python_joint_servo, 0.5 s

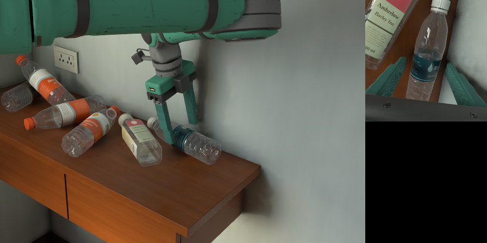R joints -12 89 -111 96 -108 71 -17, 460 501 60, 23 7 -97, 73 65 22, 82. Camera 276 -544 614, 16 88 -45, 99 -15 5
arm.servo_j([-0.209, 1.553, -1.931, 1.681, -1.890, 1.232, -0.296])
arm.gripper.move(0.082)

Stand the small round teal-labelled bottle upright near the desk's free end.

arm.servo_j([-0.187, 1.504, -1.955, 1.667, -1.969, 1.176, -0.221])
arm.gripper.move(0.078)
